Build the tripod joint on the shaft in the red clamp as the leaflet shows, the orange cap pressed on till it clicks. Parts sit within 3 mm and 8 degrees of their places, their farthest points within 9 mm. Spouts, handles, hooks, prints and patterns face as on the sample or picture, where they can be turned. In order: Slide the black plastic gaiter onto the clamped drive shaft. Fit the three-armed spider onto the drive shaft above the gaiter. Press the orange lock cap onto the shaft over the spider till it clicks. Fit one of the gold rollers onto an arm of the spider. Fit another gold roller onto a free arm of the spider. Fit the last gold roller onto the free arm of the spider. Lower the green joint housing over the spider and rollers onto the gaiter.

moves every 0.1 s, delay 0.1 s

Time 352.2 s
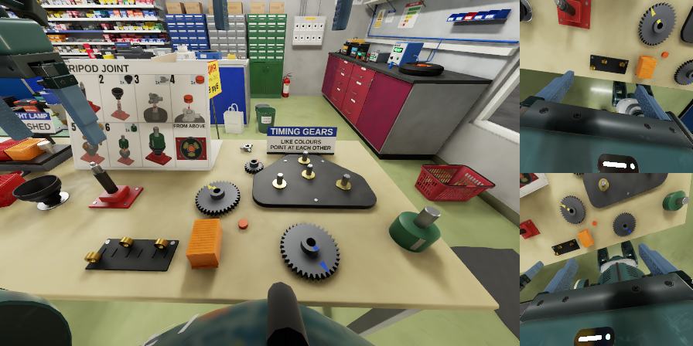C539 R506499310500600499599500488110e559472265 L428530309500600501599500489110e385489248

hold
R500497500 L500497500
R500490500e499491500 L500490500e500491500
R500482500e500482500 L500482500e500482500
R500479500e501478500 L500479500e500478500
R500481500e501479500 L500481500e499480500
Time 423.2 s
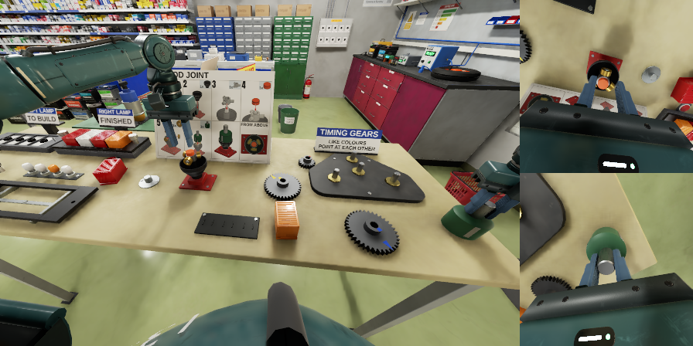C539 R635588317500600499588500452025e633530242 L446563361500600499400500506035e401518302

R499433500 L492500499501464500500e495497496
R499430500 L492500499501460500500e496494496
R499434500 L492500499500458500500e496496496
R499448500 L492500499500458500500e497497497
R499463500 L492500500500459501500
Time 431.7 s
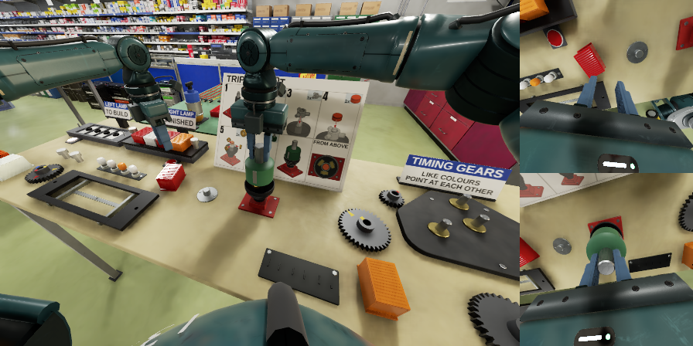C539 R501562340500600501595500468025e563506298 L434564361501600501569500427035e395515296

hold
R500505499e501501500
R500514500e501503501
R500518500e502506502
R500515500e502506502
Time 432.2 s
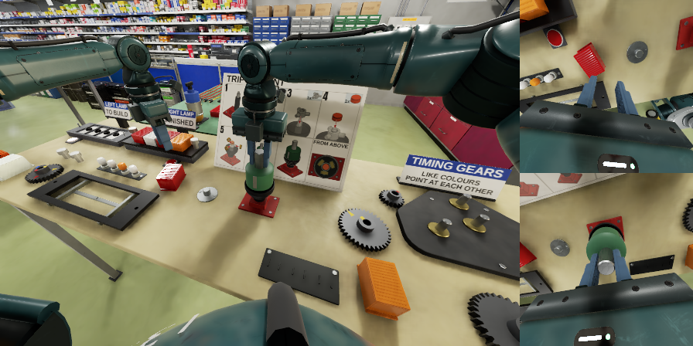C539 R501567341500600501595500468025e563507298 L434563361501600501569500427035e395515296

R500507499e501503501
R500507499500500500500e501502501
Re501503501
hold
hold
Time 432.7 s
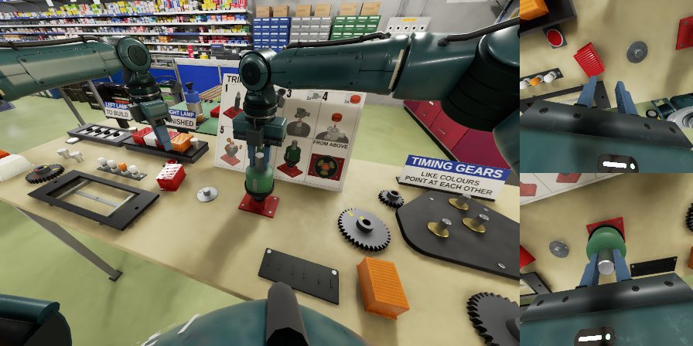C539 R501568341500600501595501468025e563508299 L434563361501600501569500427035e394515296

R500510499
R500513499
R500513500
hold
hold
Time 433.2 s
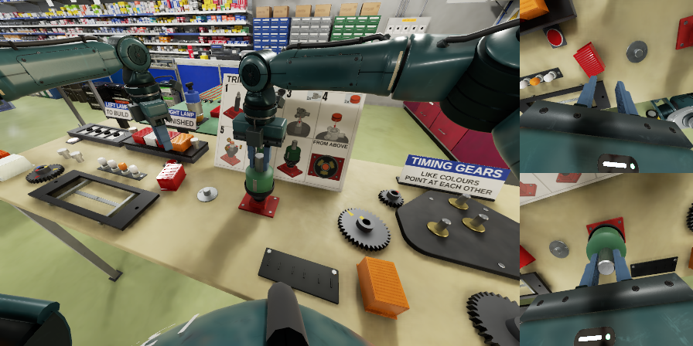C539 R501569341500600502595501468025e564509299 L434563361501600501569500427035e395515297

R500515500
R500518500
hold
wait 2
R500508499
R501502499499499500511
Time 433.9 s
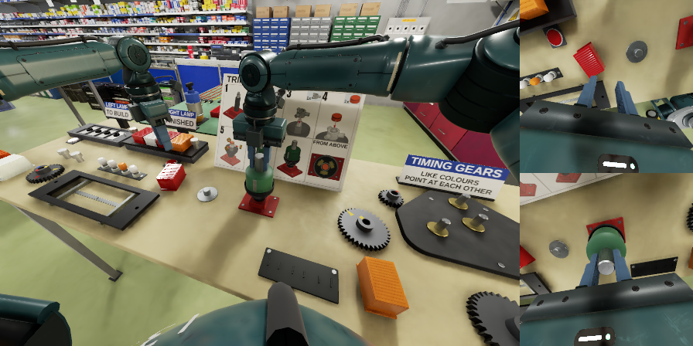C539 R501569341500600502595501468025e563509300 L434563361501600501569500427035e394515297

R501500499
hold
R500500499
R500498500
R500487500e497491496
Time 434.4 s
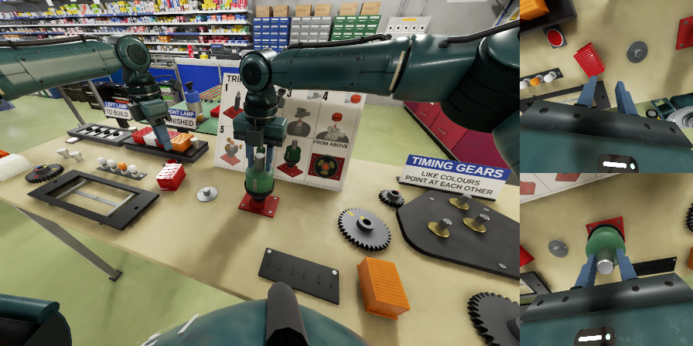C539 R501568340500600501595501469036e564509299 L434563361501600501569500427035e395515296

R500473498
R499462490
R498458480
R496468464e508477486
R495481453e511478485
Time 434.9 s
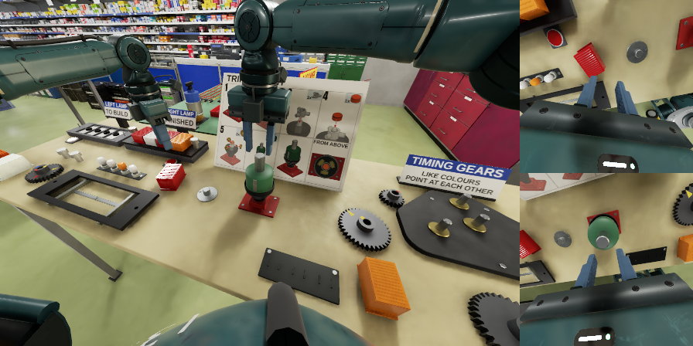C539 R501554336499600501595501469036e564501295 L434563361501600501569500427035e395515296

R495492457
R497497469
R498500484
hold
hold
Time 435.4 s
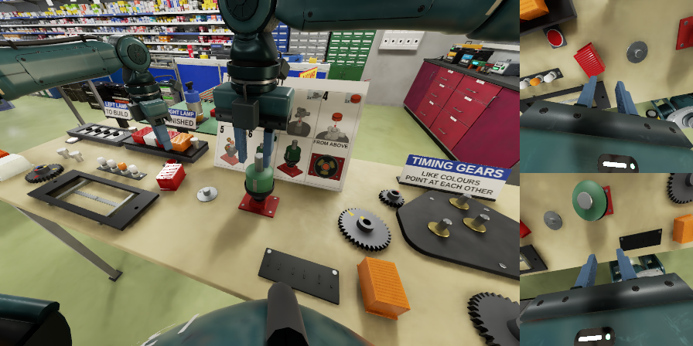C539 R498548318500600501595501469036e568494290 L434563361501600501569500427035e395515296

hold
hold
hold
R500501500
R499501500
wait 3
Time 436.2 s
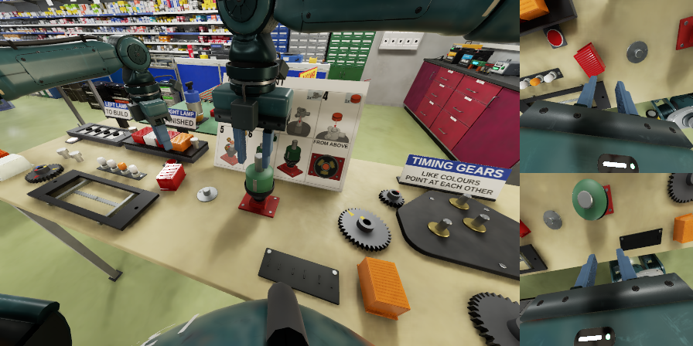C539 R498548318500600501595501469036e568494290 L434563361501600501569500427035e395515296

hold
hold
hold
hold
hold
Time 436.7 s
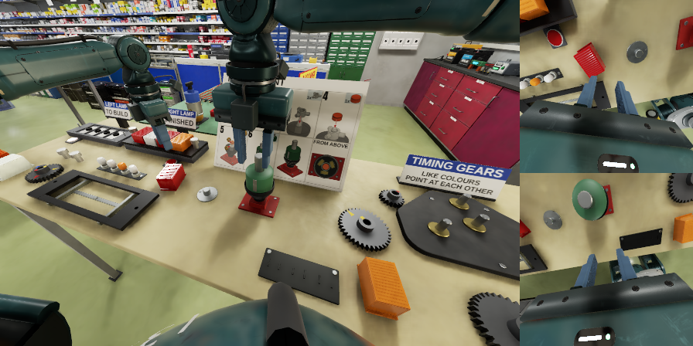C539 R498548318500600501595501469036e568494290 L434563361501600501569500427035e395515296

hold
hold
hold
hold
hold
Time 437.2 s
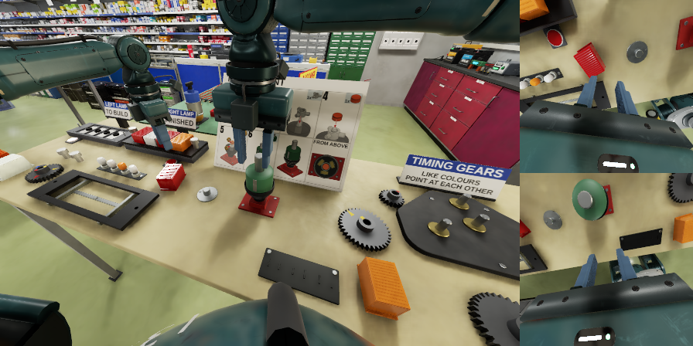C539 R498548318500600501595501469036e568494290 L434563361501600501569500427035e395515296

done
